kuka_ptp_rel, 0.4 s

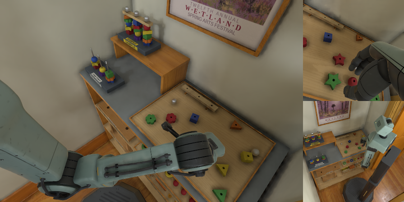R joints 66 -3 121 20 -91 -23, 330 -334 110, 0 12 -99, 81 -58 -7, 40, tips 20 27 148, 31 86 150, 8 86 150, -13 48 79. Torso joints 833. Base. Camera 55 -283 678, 59 25 -76, 39 -92 0

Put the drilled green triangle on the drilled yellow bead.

PTP_REL {A1 8.55, A2 6.43, A3 -9.54, A4 0.86, A5 2.66, A6 -8.82}
GRIP(40.3)
